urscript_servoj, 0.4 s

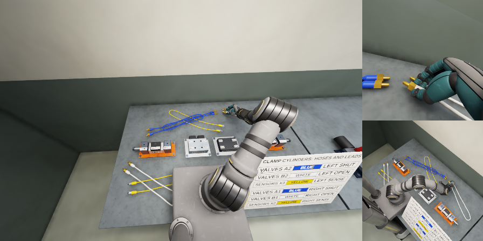R joints 40 45 2 101 104 35 -102, 544 -203 887, 32 40 -86, 92 -37 17, 8, tips 14 28 104, 21 48 106, 6 49 105. Torso joints 580. Base. Camera 13 154 1543, 59 -3 -81, -6 -100 0
servoj([0.6909, 0.7814, 0.0417, 1.7667, 1.8110, 0.6083, -1.7780])
rq_move(231)
set_thumb([0.014, 0.028, 0.104])
set_index([0.021, 0.048, 0.106])
set_middle([0.006, 0.049, 0.105])
set_torso([0.580])
set_base([0.000, 0.000, 0.0000])

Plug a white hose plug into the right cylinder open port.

servoj([0.6063, 0.4212, -0.0738, 1.9340, 1.5125, 0.3283, -1.6094])
rq_move(255)
set_thumb([0.017, 0.049, 0.096])
set_index([0.018, 0.036, 0.101])
set_middle([0.004, 0.039, 0.100])
